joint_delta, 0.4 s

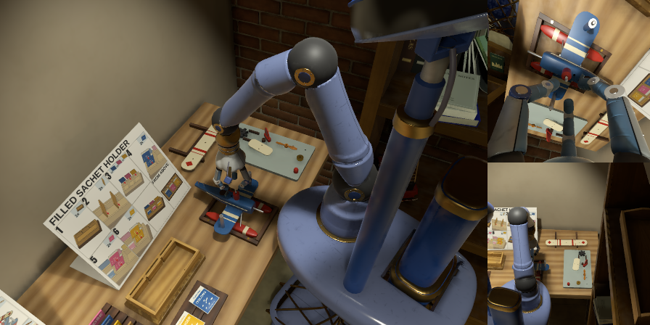R joints -29 17 -14 127 7 38 1, 391 104 157, -2 0 -100, 99 17 -2, 35, tips 0 -25 147, 22 12 147, -22 12 147. Torso joints 574. Base. Camera -171 614 1075, 48 -48 -74, -74 -67 -5

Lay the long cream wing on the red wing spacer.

R540563443356531587529544t500476500i520512500m480512500 B500500500
